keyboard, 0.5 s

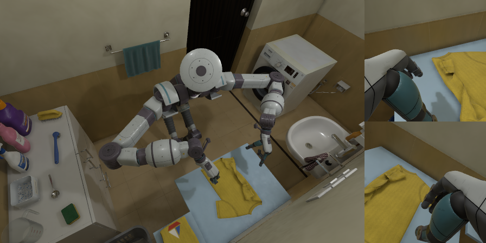R 239 1096 388, 13 99 8, 61 -2 -79, 41, tips 21 27 153, 30 88 154, 6 88 155. L 559 1127 530, -37 91 -20, -48 -1 88, 80, tips 22 9 153, 22 -128 153, 8 -54 101. Base. Camera 2055, 5 82 57, 100 -6 0

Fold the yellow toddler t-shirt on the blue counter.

L> a3 f2 w1 j1 x6 thumb -1 -10 1 index -1 7 2 middle 0 -1 -5
